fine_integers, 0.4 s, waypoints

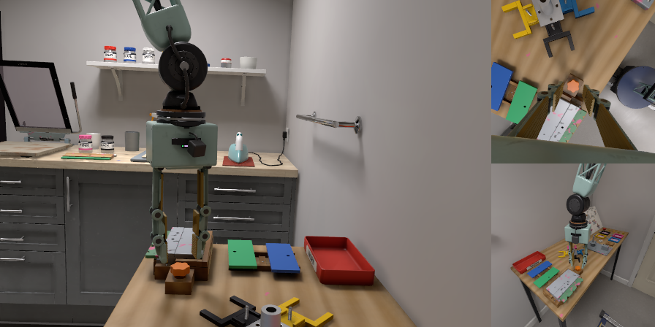R 738 166 88, 1 1 -100, -93 -36 -1, 53. Base. Camera 834 -568 368, 3 99 -15, 100 -3 4
73822,16582,8775,-25768,17755,-2,5345,0,0,0

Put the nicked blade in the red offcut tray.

72854,18021,10773,-23333,19944,-184,7675,-11,4,1
